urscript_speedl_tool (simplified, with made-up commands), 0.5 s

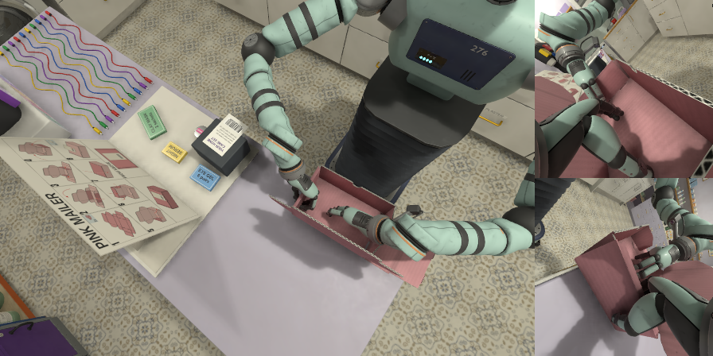R 28 716 175, -25 92 -29, 83 5 -56, 5, tips 13 31 103, 18 48 104, 4 49 104. L 155 728 124, -3 100 1, 85 3 -52, 81, tips 14 9 103, 18 -89 104, 4 -89 105. Base. Camera 1591, -8 94 33, 100 9 0

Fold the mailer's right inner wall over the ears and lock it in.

right: speedl(in_tool([-0.003, -0.009, -0.002, -0.54, -0.02, 0.23]), a=5)
right: rq_move(255)
right: set_thumb([0.000, -0.001, 0.004])
right: set_index([0.000, 0.000, 0.000])
right: set_middle([0.000, -0.003, -0.002])
left: speedl(in_tool([0.000, 0.000, 0.000, 0.00, 0.00, 0.00]), a=5)
left: rq_move(32)
left: set_thumb([-0.001, 0.003, -0.002])
left: set_index([0.000, 0.000, 0.000])
left: set_middle([0.000, 0.000, 0.000])
set_base([0.000, 0.000, 0.000])
